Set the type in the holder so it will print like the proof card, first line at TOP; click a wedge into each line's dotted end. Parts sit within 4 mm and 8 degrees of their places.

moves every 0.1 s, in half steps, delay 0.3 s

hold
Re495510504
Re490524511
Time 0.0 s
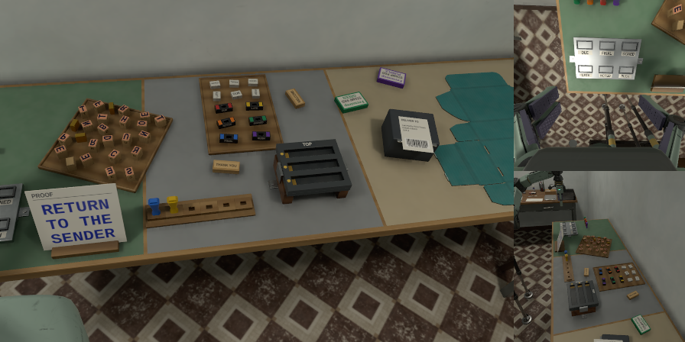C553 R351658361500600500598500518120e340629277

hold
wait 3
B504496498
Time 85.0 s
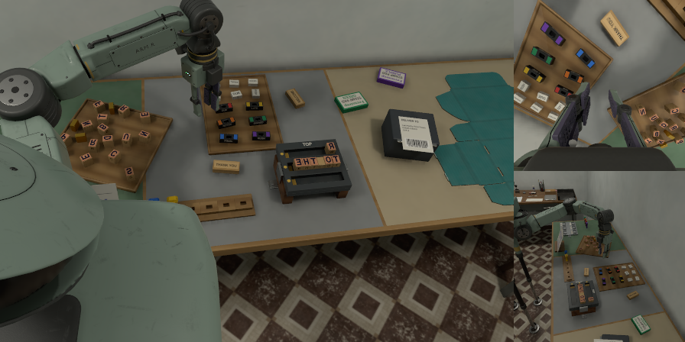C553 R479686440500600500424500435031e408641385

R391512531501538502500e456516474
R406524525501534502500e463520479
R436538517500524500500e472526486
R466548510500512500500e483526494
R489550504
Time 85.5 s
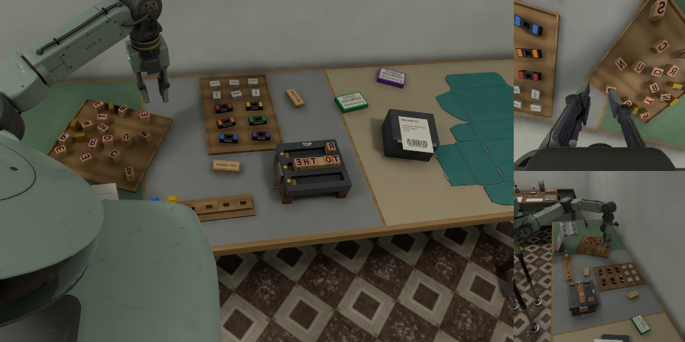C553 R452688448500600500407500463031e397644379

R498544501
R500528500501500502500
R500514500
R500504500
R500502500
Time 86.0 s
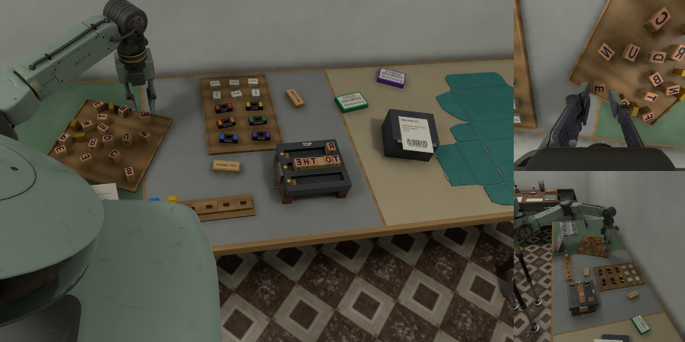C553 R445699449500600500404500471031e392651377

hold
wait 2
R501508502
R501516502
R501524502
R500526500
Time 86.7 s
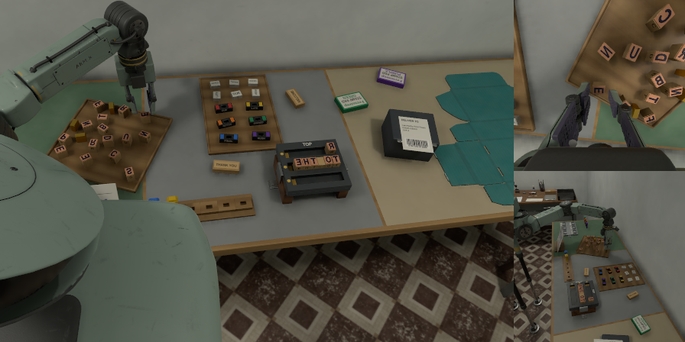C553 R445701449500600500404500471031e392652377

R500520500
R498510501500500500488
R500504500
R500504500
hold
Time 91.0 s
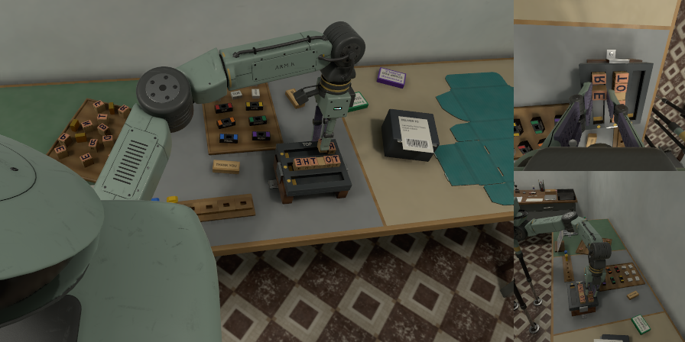C553 R557689417502599486515486402023e472639392

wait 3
R503502501
R503504501
R503506501
R503508501
R501510502
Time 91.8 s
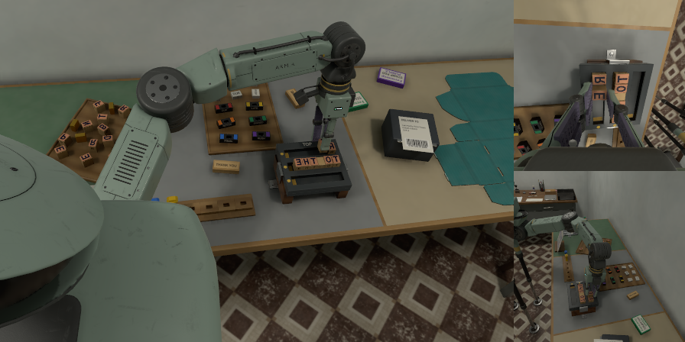C553 R557689417502599486516486402023e472639392

R501510502503500501500
R500508500510500501500
R501508497515500503500e489484497
R503510496517500502500e491480496
R503508496515500503510
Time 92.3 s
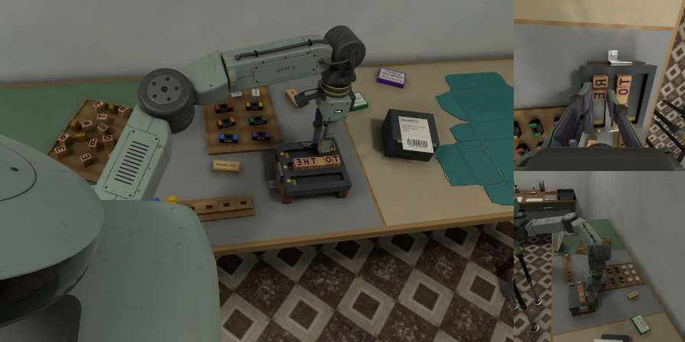C553 R558692417502599489515489402023e472640392

R501506497510500501504
hold
hold
hold
hold
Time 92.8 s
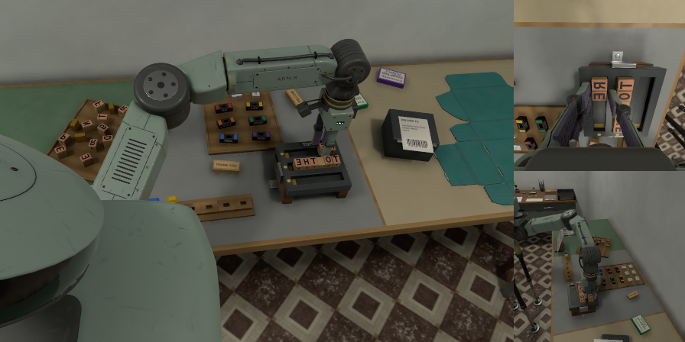C553 R558694416500600500515500401027e471637391

hold
R500488500
R497474502
R481464504500496500500
R461466508500492500509
R428478515500486500500e432476506
R400492522498480501500e404494512
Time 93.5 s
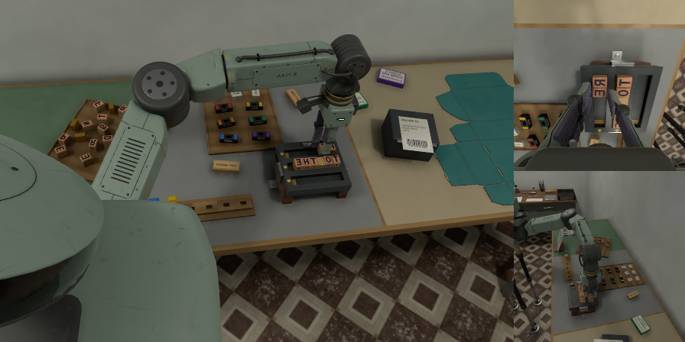C553 R557690416500600500516500401027e471636391

R378500527498476501500e386508513
R370502529498476501500
R371500528500476500500
R370500527500474500500e388494485
R370500527498474501500e394488474
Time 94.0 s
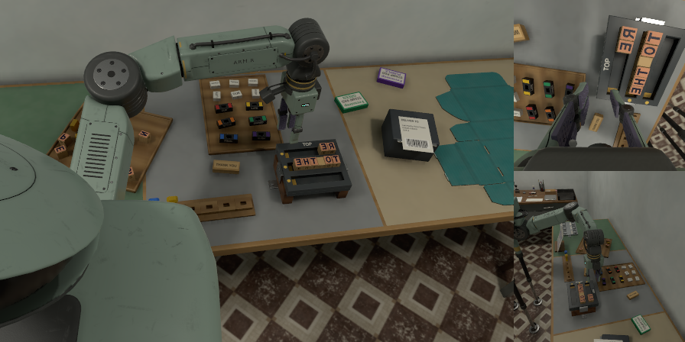C553 R534686421500600500531500405036e451633393

R368500530498474501500e398492470
R371500528498476501500e406500468
R371500528499476503500e411502463
R371500528499476503500e418500459
R369500528500474500500e420500455
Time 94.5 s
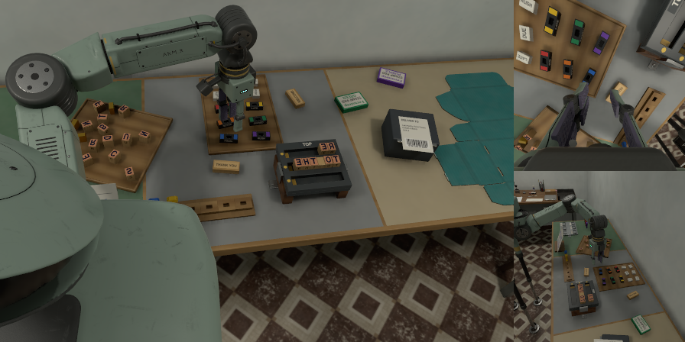C553 R499686429501600500553500415036e421632388

R369502528500474500500e426504454
R370500527498474501500e436504455
R371500528499474503500e443506456
R370500529501476502500e449504458
R369502528500476500500e455506461
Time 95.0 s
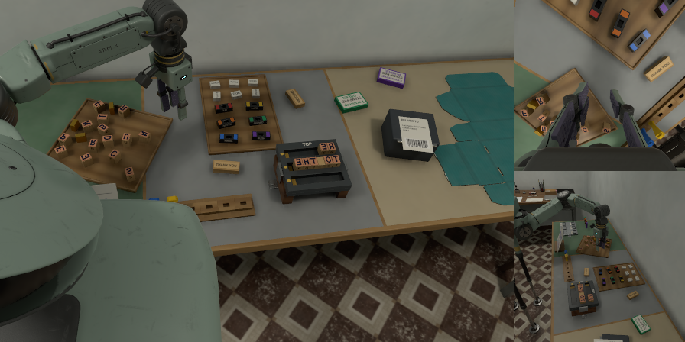C553 R465686436501600500571500429036e399633377

R373502527500476500500e463506466
R383512524499476503500e471510473
R403522522501480502500e478512480
R435538516501486502500
R464548509
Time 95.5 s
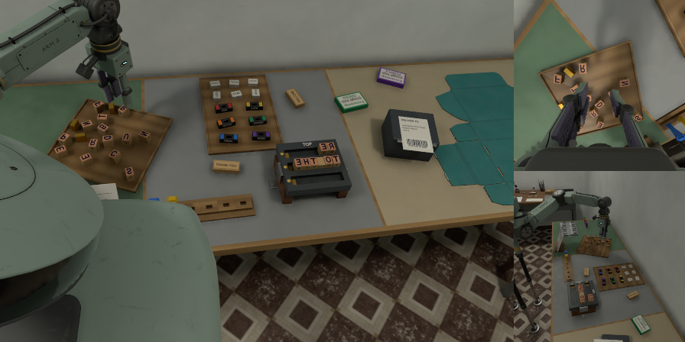C553 R431687443501600500585499447036e386635366

R486550503
R497542499500500500500
R502530499
R503514501
hold
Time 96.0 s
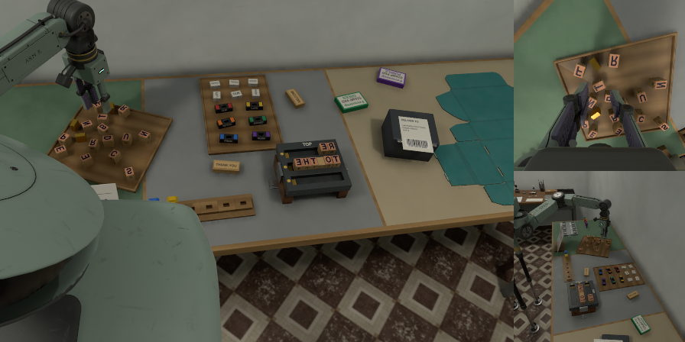C553 R418699446500600500589500454036e381642363

R500502500
hold
R500500500
hold
hold
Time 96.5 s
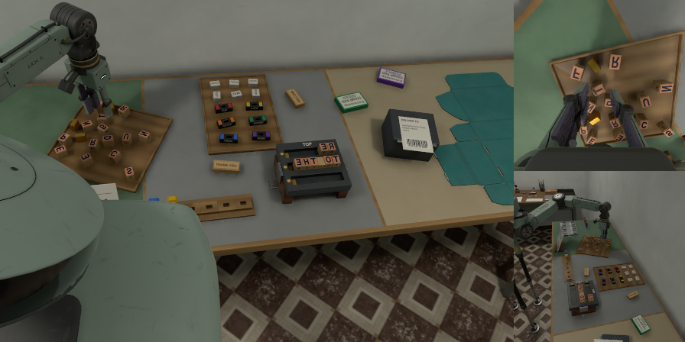C553 R419701446500600500589500454036e381643364

R500510500
R500522500
R500532500e497508499
R500534500
R499526498
R500518500500496500500
R500508500500476500500
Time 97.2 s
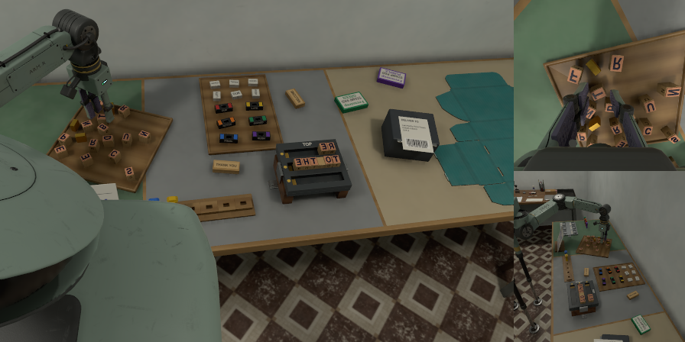C553 R419705446500600500589500454036e380644364

R500502500500456500500
R500500500500446500500e502490499
R500500500500446500500
R500492500500466500500
R500486500500488500500
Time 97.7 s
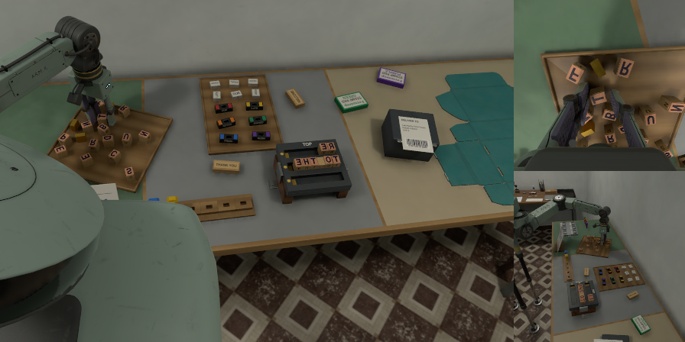C553 R419708446500600500596500474036e380646364

R500488500
hold
hold
hold
R500500500500500500483
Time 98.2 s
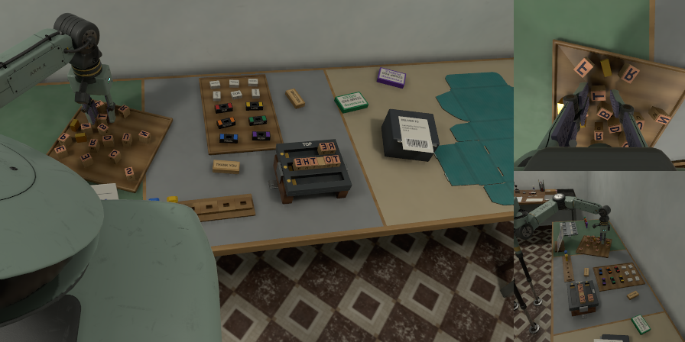C553 R419707445500600500600500494036e380644364

hold
hold
hold
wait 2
R500500500500500500495
hold
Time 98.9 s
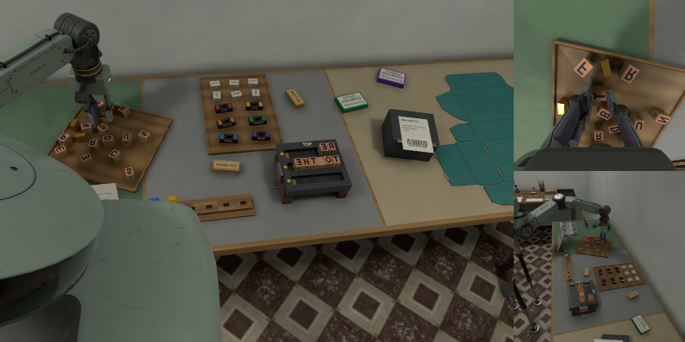C553 R419707446500600500600500494023e380644364

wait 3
R500488500
R500470500
R508440498500502500500e510466497
R520416495500506500500e515456498
R551410490500516500500e524456505
R582422482499524498500e528464514
R606452477498530497500e531476522
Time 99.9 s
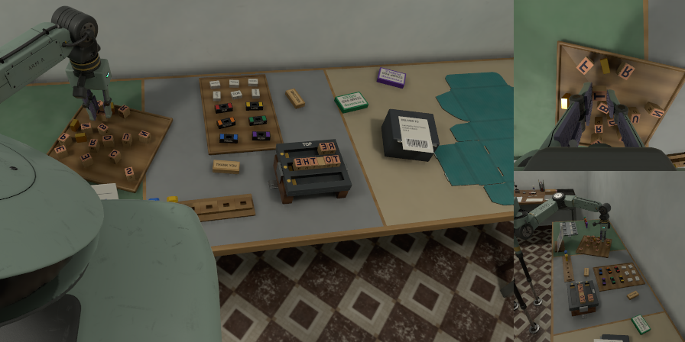C553 R419700445500600500600500494023e381640363

R621478474498534497500e533490530
R629496472498538497500e538498536
R627500473498538497500e542502538
R625500474497536495500e547504543
R629500472497536495500e556504547
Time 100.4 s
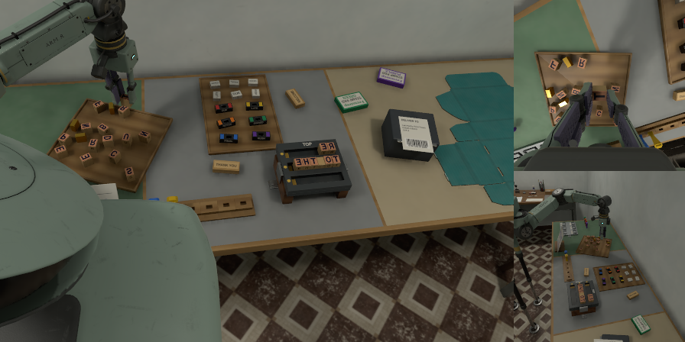C553 R441684441502600499596498472023e389632367

R624500472497536495500e558504543
R626500471497538495500e567506545
R627500473498536497500e575506545
R625500474498536497500e581506542
R626502471498536497500e587510541
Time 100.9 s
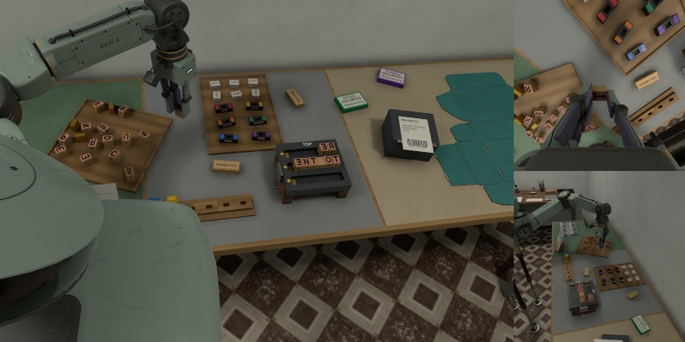C553 R474684433504600496581494442023e402633379

R624500472498536497500e591510536
R624500472498536497500e600510531
R627500473496536497500e608510525
R622500473496536497500e611510518
R622500473498536497500e613510510
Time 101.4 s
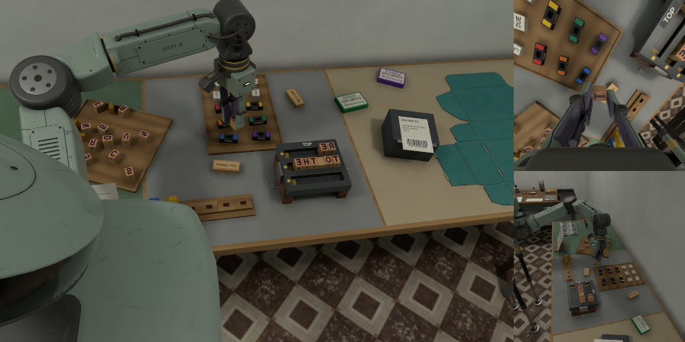C553 R507684426505600492557491419023e425634390

R616500474498534497500e611512502
R605500475498530497500e605512496
R579502481499522498500
R549504489500514500500
R523510496
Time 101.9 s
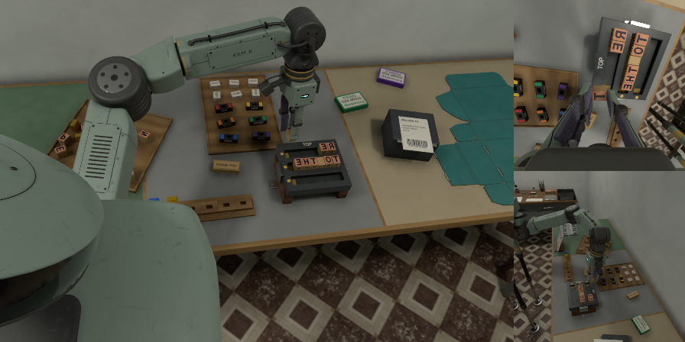C553 R540684419503599487527487405023e455637394

R507516501499502498500
R500522500
R498522501
R500516500
R500508500
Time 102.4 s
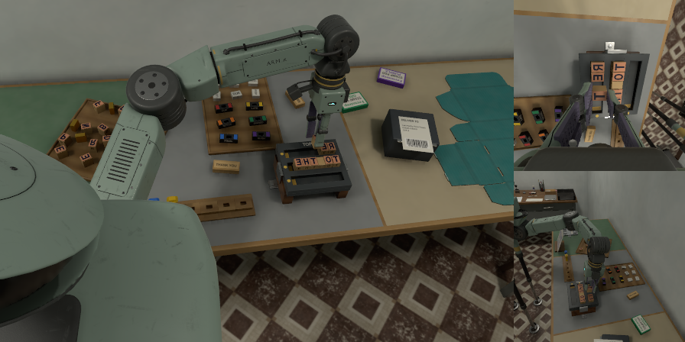C553 R553686416502599486516486402023e468640393

hold
hold
hold
hold
hold
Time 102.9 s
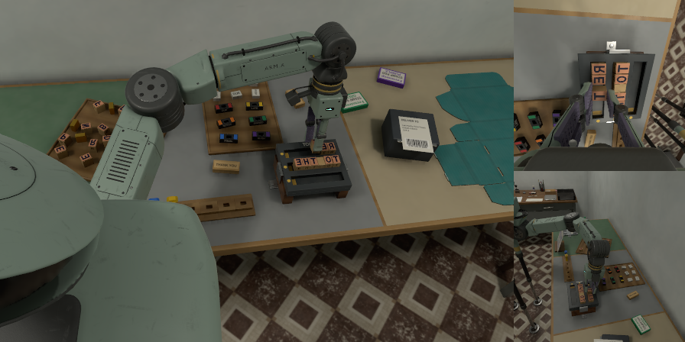C553 R552689416502599486516486402023e467642394

R501502502
R503504501
R503506501
R503508501
R501508502503500501500
R501508502
R500508500507500501500
R501510497512500500500e493488499
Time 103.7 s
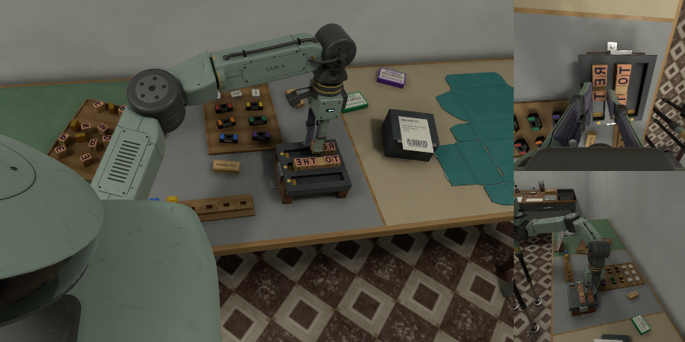C553 R553691416502599486516486402023e468643394

R501510497515500503500e494482497
R503510496517500502500
R503506496513500502510
R502504499505500502504
R500500500
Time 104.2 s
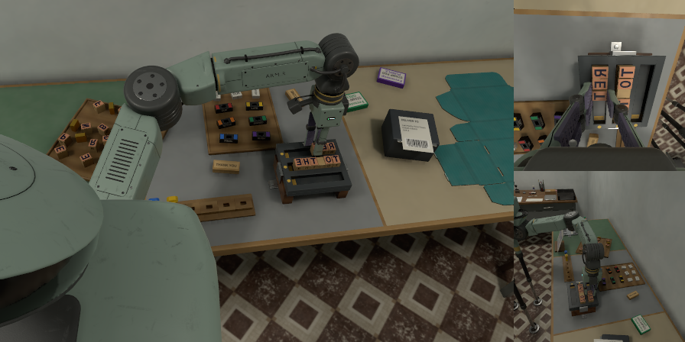C553 R553693416501600496516496401023e466641394

hold
hold
hold
R500488500
R496476500500498500500
R481466504500486500500
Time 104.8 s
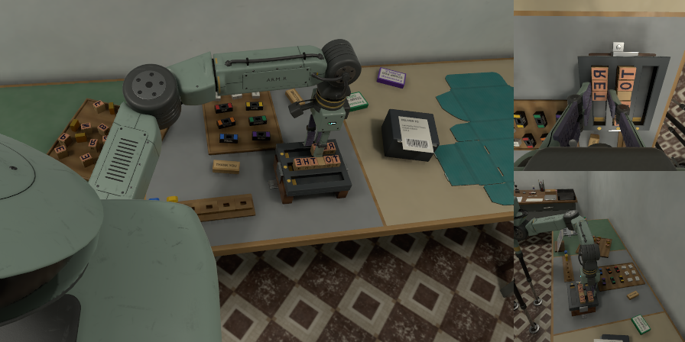C553 R554694415500600500516500401027e466640394

R460466506500470500504
R425476510500446500500e427470500
R394490511500424500500e395468497
R371498515500408500500e377486498
R365500516498402501500e373502493
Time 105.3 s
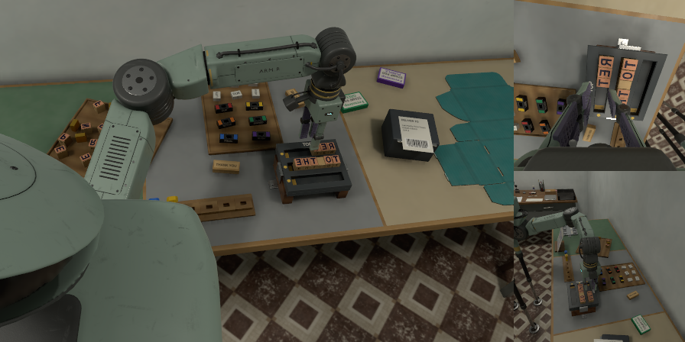C553 R548687416500600500530500405031e463637393

R363502517498402501500e376496482
R363502517498400501500e380506478
R360498516498400501500e382510470
R363500517498402501500e390500459
R361502518498400501500e396486446
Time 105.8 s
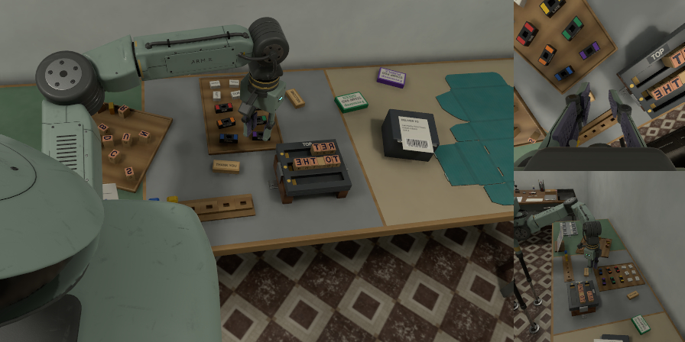C553 R514686420500600501591500459031e432633391

R365500516498402501500e403506449
R366500515498402501500e409514448
R363500517500400500500e416504439
R361500518501400502500e427488431
R365502516499402503500e439484431
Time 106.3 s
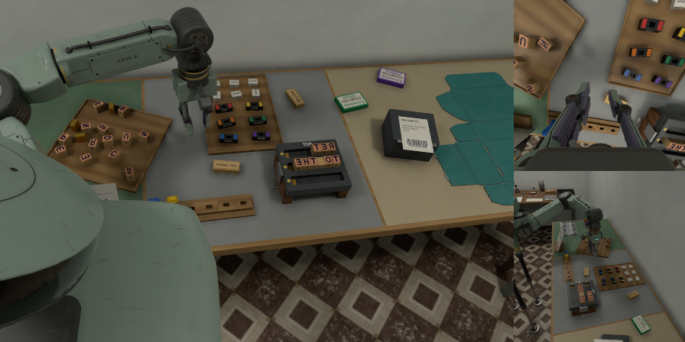C553 R479686424501600500589499545031e403633380

R378512515498412501500e449494441
R397524512500426500500e453526460
R430538510500448500500e465538478
R462548505498472501500e479534491
R487550501499490503500
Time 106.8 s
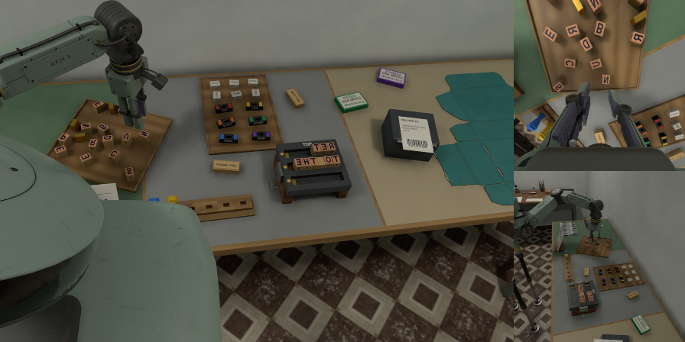C553 R442689429501600500519500598031e382635361

R496544500
R500528500
R500514500
R502506499
hold
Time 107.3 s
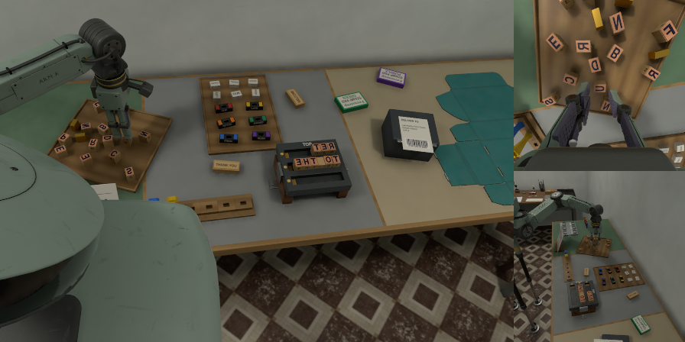C553 R437699429500600500505500600031e379641360

hold
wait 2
R501506502
R501516502500498500500
R503524501
R502526499
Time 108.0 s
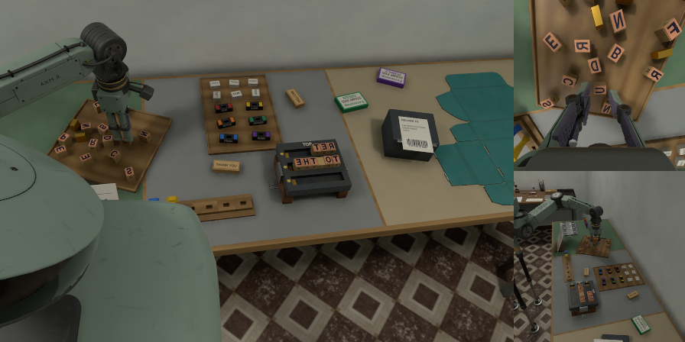C553 R437701429500600500506500600031e378642360

R500518500
R498510501500500500488
R498506501
R500504500
hold
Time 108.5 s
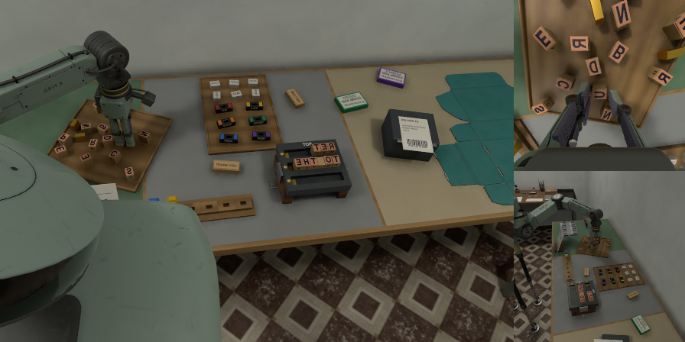C553 R437706429500600500505500600031e378644361

hold
hold
R500502500500500500495
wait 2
R500488500
R502472499500502500500e503480496
R508440498502508499500e507468496
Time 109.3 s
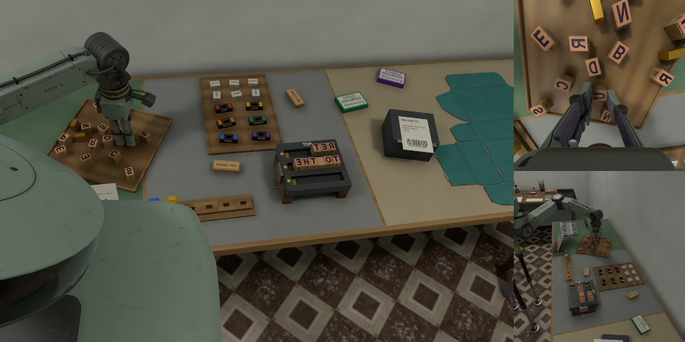C553 R437706429500600500505500600023e378645361

R521416497502516499500e514460501
R552410494502538499500
R584422490503564501500
R611452486503584501500
R627478486503596498500e556504560
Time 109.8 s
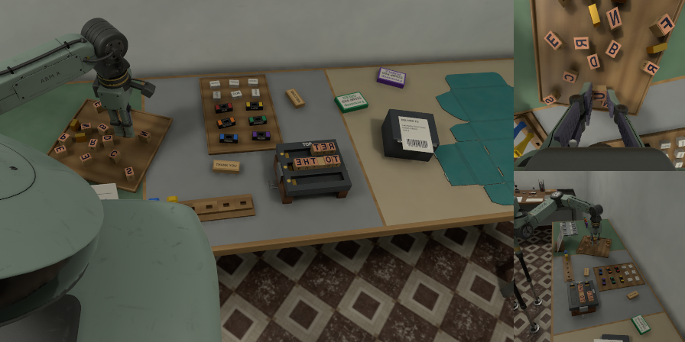C553 R439695429500600501511499599023e379639361

R632496486503598496500e559512561
R631500484502598495500e565518562
R630500482502600495500e572524563
R628502483502598495500e580526561
R628502483502598495500e590524558
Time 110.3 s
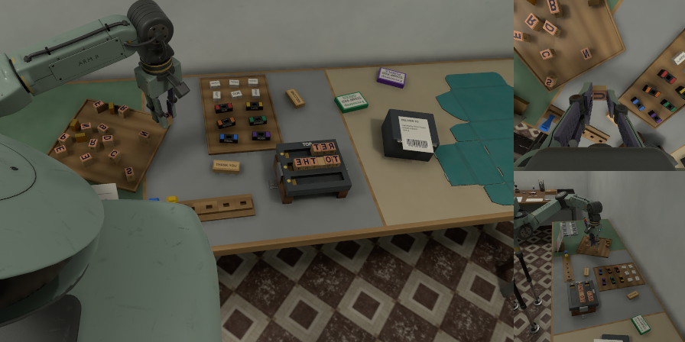C553 R467684426502600503575497566023e392637373

R631500484501598493500e598520553
R631500484499600494500e609516547
R632500481499600494500
R627502482498598497500
R630500482497600495500e632514523
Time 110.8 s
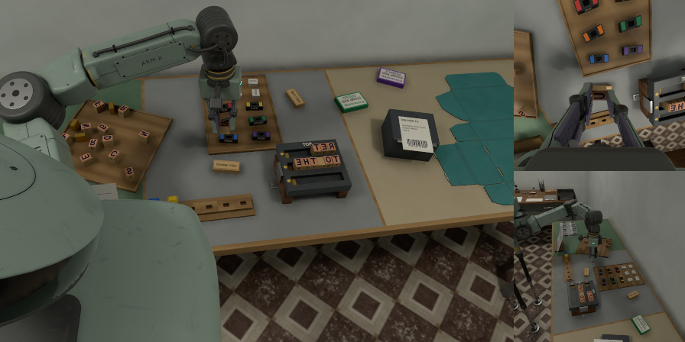C553 R501684422508600498598492483023e415643389

R624500484498596497500e634504510
R611500486498586497500e625502499
R581502489499562498500e591492490
R552504494499540498500e556482489
R522508499501518497500e518488495
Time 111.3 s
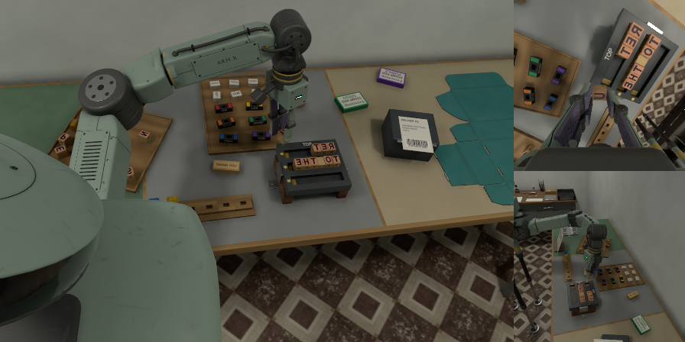C553 R535684417505599488547487413023e449646397

R507514501
R500522500
R498522501500500500500
R498516501
R498508501
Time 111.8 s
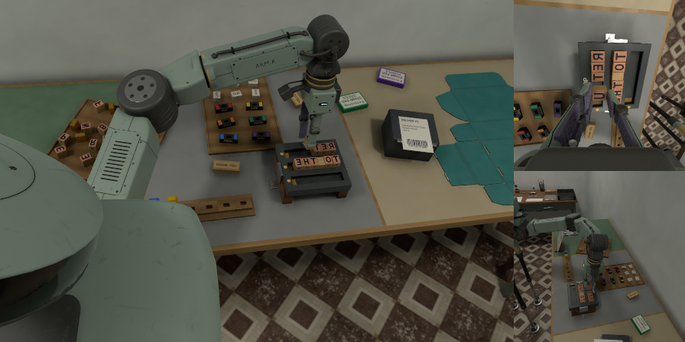C553 R548686415502599486516486402023e463646396

hold
hold
hold
hold
hold
